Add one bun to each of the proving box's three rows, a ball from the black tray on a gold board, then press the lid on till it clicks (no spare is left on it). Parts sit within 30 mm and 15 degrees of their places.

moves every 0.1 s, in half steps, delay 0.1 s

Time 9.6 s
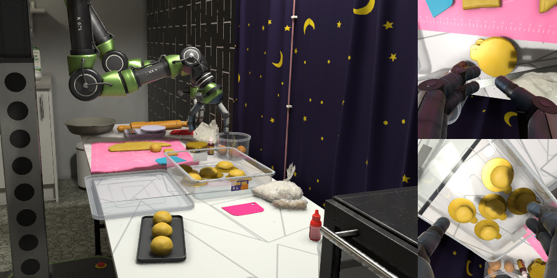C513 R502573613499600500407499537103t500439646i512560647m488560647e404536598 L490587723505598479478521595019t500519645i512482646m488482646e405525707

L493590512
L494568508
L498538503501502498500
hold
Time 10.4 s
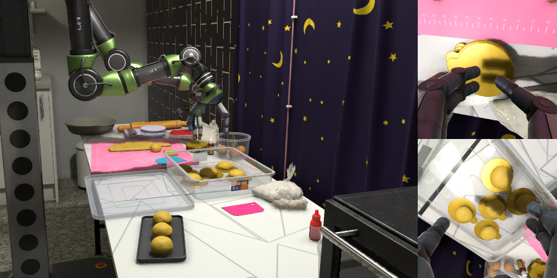C513 R501573613500600500407500537103t500439646i512560647m488560647e403536598 L489606725505598479479521595019t500519645i512482646m488482646e408524708

L499500502
L499502502
L497504500
L498506499
L498506499
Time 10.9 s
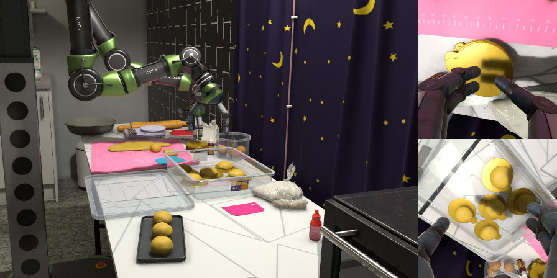C513 R501573613500600500407499537103t500439646i512560647m488560647e403536598 L489606725505598479479521595019t500519645i512482646m488482646e408524708

L498506499
L497506500
L497508500
L497508500
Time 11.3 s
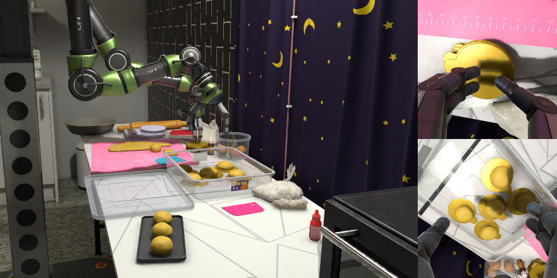C513 R501573613500600500407499537103t500439646i512560647m488560647e403536598 L489608725505598479479521595019t500519645i512482646m488482646e408524708

L497506500
L497498500
hold
L498498499
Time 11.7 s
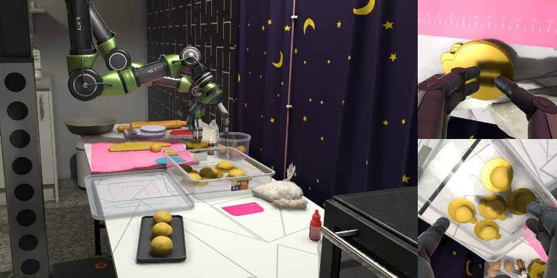C513 R501573613500600500407500537103t500439646i512560647m488560647e403536598 L489608725505598480479521595019t500518645i512482646m488482646e409523708

hold
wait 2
R498498503 Lt500501500
R497500513500496500500 L497496500
R497502528500492500500 L498494503
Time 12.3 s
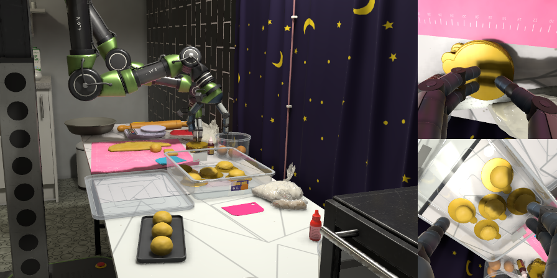C513 R501573613500600500407500536103t500439646i512560647m488560647e403536598 L489608725505598480479521595020t500519645i512482646m488482646e409523708

R493506552500484500500 L495494514
R489510577500476500500 L492494527
R488512601500470500500 L490498533
R487514619501464498500 L491500531
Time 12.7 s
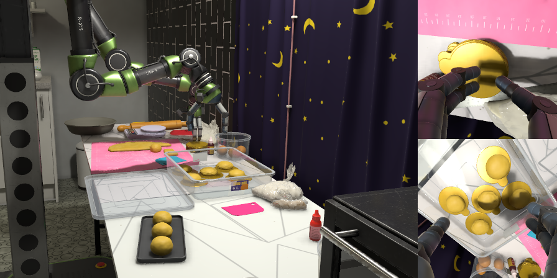C513 R500575624499600500403499526103t500439646i512560647m488560647e404536598 L488607728505598479479521595020t500520645i512482646m488482646e408524708

R486514627501462498500 L494502521
R484516629502462501500 L496502509
R486516627502462501500 L498502503
R486516627503462500500 L498502499
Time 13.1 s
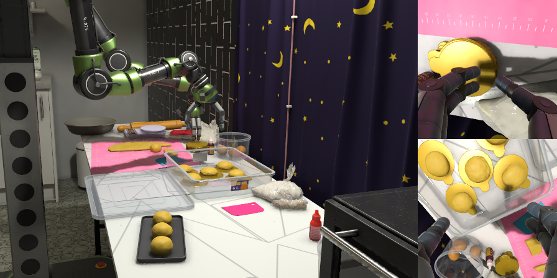C513 R498578647500600499400500502103t500439646i512560647m488560647e408535601 L487608732505598479479521595020t500520645i512482646m488482646e408524710

R485516625503462500500
R486516620503464500500 L499500494
R488514604500468500500 L501498483
R490510586501474498500 L503498470
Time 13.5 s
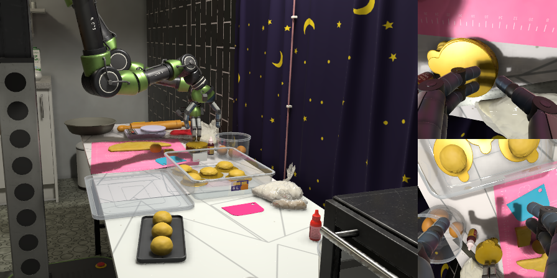C513 R496581670500600500402500479103t500439646i512560647m488560647e414534608 L488608731505598479479521595020t500520645i512482646m488482646e408524710

R492504557503482500500 L506498466
R494502534503490500500 L505500471
hold
R498500503500498500500 L499500492
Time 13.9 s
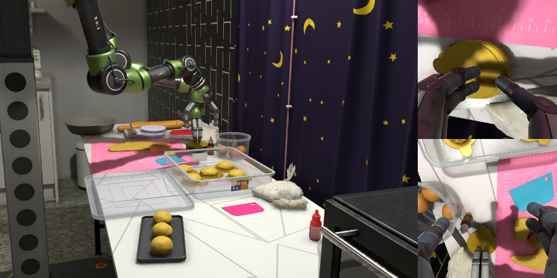C513 R495582680500600500405500469103t500439646i512560647m488560647e417533613 L489608726505598480479521595020t500520645i512482646m488482646e408524708

hold
L498500499
R500498500
hold
Lt500500501
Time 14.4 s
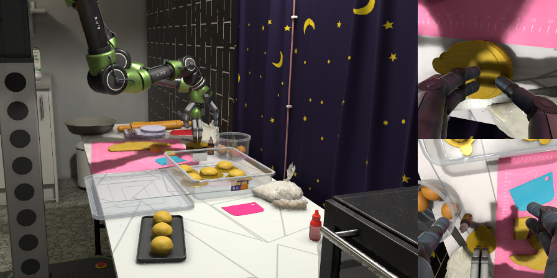C513 R495582680500600500405500468103t500439646i512560647m488560647e417533614 L489609726505598480479521595020t500519645i512482646m488482646e409523708

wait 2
R499498502 L500500490
R498498506 L503500480
R496500512 L505500471
R497500518 L503498470
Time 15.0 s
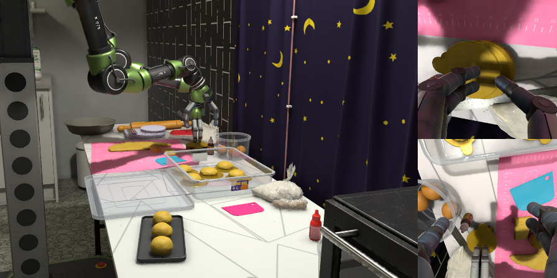C513 R495582681500600500405500468103t500439646i512560647m488560647e418533614 L489608724505598480479521595019t500519646i512482646m488482646e409523707

R496498525 L501492483
R497498528 L493484500497498500500
R495498529 L473468525490492497500
R494500531 L449456544482486494500
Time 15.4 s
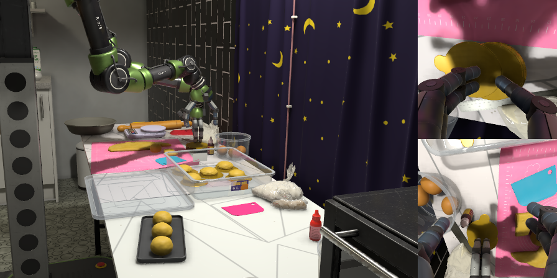C513 R495582684500600500405500468103t500439646i512560647m488560647e419532616 L490608721505598480479521595020t500519646i512482646m488482646e408524706

R494500531 L424454560473482489500
R493504530 L411462568469480488500t500500499
R495504529 L418476561472482491500
R495508529 L438486545479486494500
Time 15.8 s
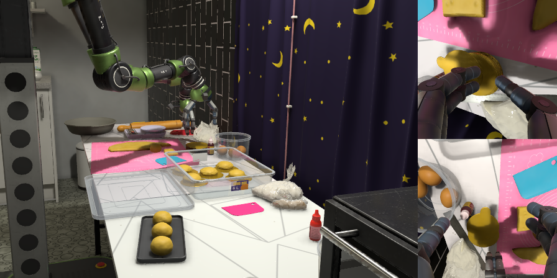C513 R494583691500600499405500468103t500439646i512560647m488560647e421531620 L478600731513593466470536588020t500519646i512482646m488482646e394530710

R497510528 L465494526487492497500
R498510526
R496508525
R495508526
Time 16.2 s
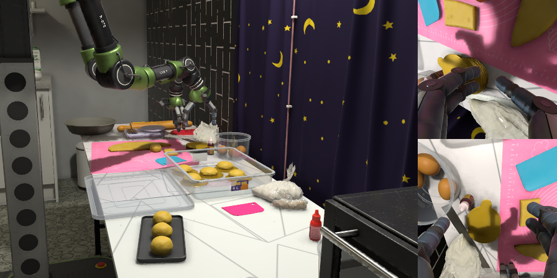C513 R493585696500600499405500468103t500439646i512560647m488560647e423530623 L470598737518589458466546582020t500519645i512482646m488482646e387532712

R494510528
R497510528 L497498498
R495512526
R496512525
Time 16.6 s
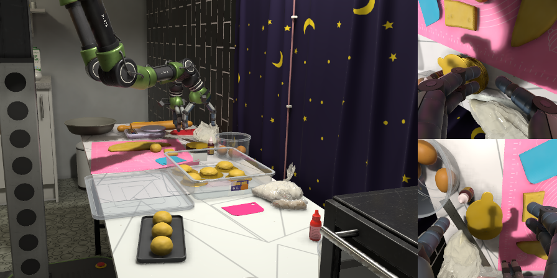C513 R493587701500600499405500468103t500439646i512560647m488560647e424528627 L470598737517589458466546582020t500519645i512482646m488482646e387532712

R496514525
R496514525
R496514525
R495514524
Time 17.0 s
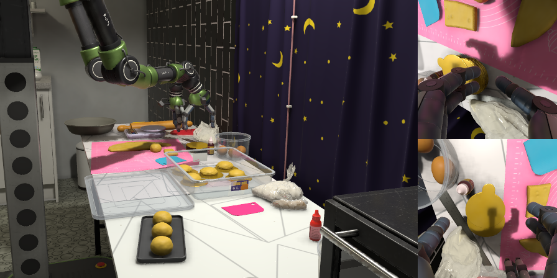C513 R492590707500600499405500468103t500439646i512560647m488560647e426526631 L470598737517589458466546582020t500519645i512482646m488482646e387532712

R496514522
R497514520
R498512516
R499508514
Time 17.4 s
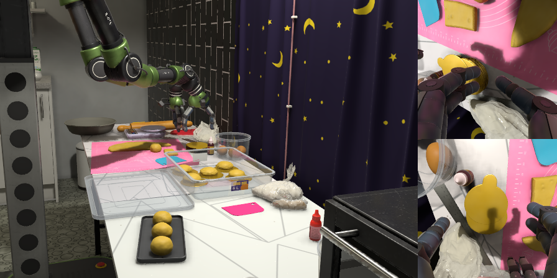C513 R492593711500600499405500468103t500439646i512560647m488560647e427524635 L470598737517589458466546582020t500519645i512482646m488482646e387532712

R498504509
hold
hold
R498498499
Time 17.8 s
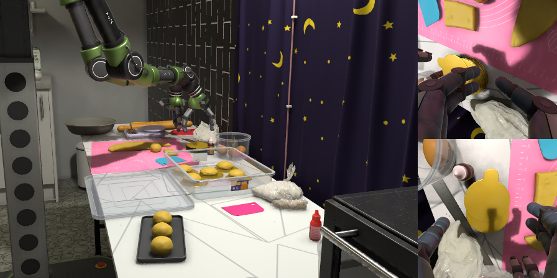C513 R492594713500600500405500468103t500439646i512560647m488560647e428523637 L470598737517589458466546582020t500519645i512482646m488482646e387532712

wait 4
R498498496 L500498497
hold
hold
R500498497 L500498497
hold
hold
R500512497
R500526497500498500500
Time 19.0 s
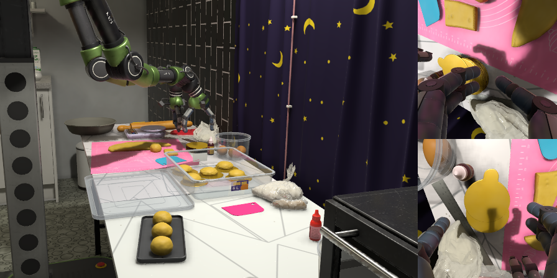C513 R492594713500600500405500468103t500439646i512560647m488560647e428523637 L470598737517589458466546582020t500519645i512482646m488482646e387532712

R501544498500496500500
R500554500
R500560500503496500500
R500558497501496498500
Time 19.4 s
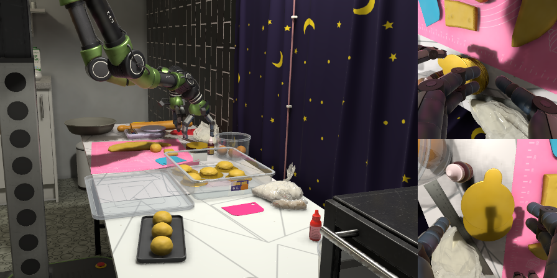C513 R492603713500600499406499466103t500439646i512560647m488560647e429522638 L470598737517589458466546582020t500519645i512482646m488482646e387532712

R500546497
R498530499
R497518498
R498510499
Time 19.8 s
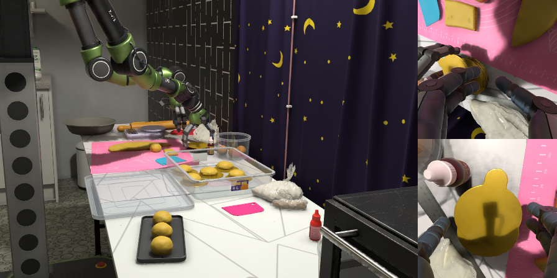C513 R492611713500600500406500465103t500439646i512560647m488560647e431520641 L470598737517589458466546582020t500519645i512482646m488482646e387532712

hold
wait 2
Rt500503500i500496500m500496500
Rt500504500i500495500m500495500
Rt500504500i500495500m500495500
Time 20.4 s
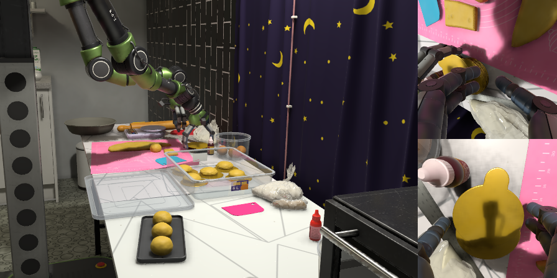C513 R492612713500600500406500465100t500440646i512558646m488558646e432519642 L470598737517589458466546582020t500519645i512482646m488482646e387532712

Rt500504500i500495500m500495500
R500498497t500504500i500495500m500495500
Rt500504500i500494500m500494500
Rt500499500i500494500m500499500
Rt500502500i500498500m500498500
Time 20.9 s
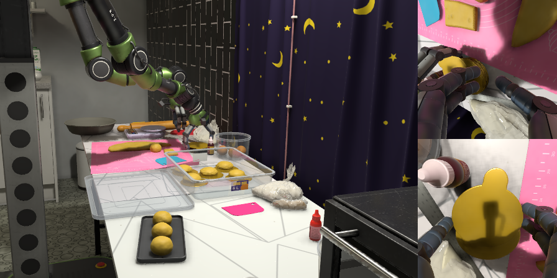C513 R492612713500600500406500465090t500445646i512552646m488553646e432519642 L470598737517589458466546582020t500519645i512482646m488482646e387532712

Rt500504500m500497500
R498492499t500506500
R498484499i500497501
R500466497m500496501
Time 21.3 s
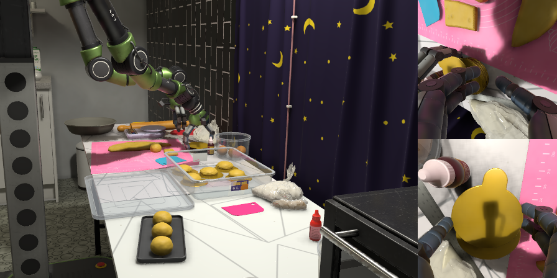C513 R492612713500600500406500465089t500445645i512552646m488552646e432519642 L470598737517589458466546582020t500519645i512482646m488482646e387532712

R498446496
R501424488
R504412478500504500500
R512412459502508501500
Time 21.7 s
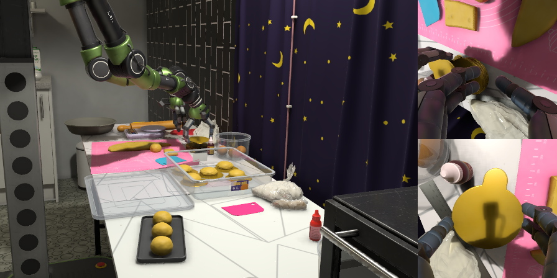C513 R492603713501600500406500465089t500446645i512552647m488552647e429522638 L470598737517589458466546582020t500519645i512482646m488482646e387532712

R520422437499510502500
R530444412499514502500 L502498497
R536464394499518502500 L508498496504502501500
R538484381500520500500 L530496490512508504500
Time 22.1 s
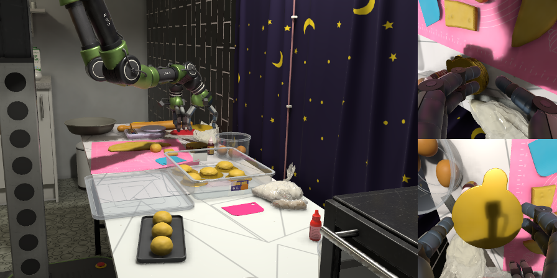C513 R496589703500600500404500471089t500446645i512552647m488552647e426527629 L470598737517589458466546582020t500519645i512482646m488482646e387532712

R541494378500520500500 L553498483522514507500
R540498375498520499500 L571510479528518509500
R543500374498520499500 L575528477533522510500
R542500376498520499500 L563542477527518508500
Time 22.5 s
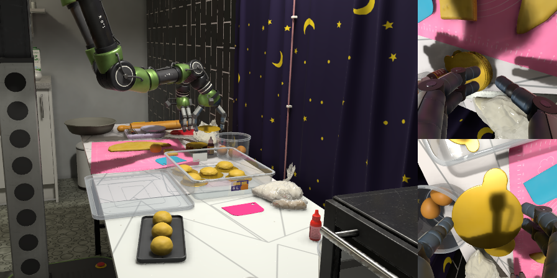C513 R503587681500600501401500483089t500446645i512552647m488552647e423531618 L478599735511594467471535589020t500519645i512482646m488482646e396529711

R542498376500520500500 L543546480519514505500
R539498376500520500500 L521536486
R539498376498520499500 L506520492
R539498376497520500500 L500508497503500500500
